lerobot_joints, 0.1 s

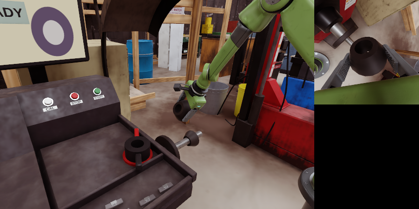R joints 5 42 105 55 3 48, 535 -43 896, 53 -2 -85, 80 -33 50, 87. Camera 36 456 1243, 74 -53 -42, -58 -82 2
{"j1.pos": 5.4, "j2.pos": 42.1, "j3.pos": 104.7, "j4.pos": 54.8, "j5.pos": 2.7, "j6.pos": 48.4, "grip.pos": 83}

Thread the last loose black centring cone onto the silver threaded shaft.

{"j1.pos": 9.2, "j2.pos": 44.3, "j3.pos": 105.8, "j4.pos": 42.8, "j5.pos": -3.7, "j6.pos": 57.9, "grip.pos": 64}
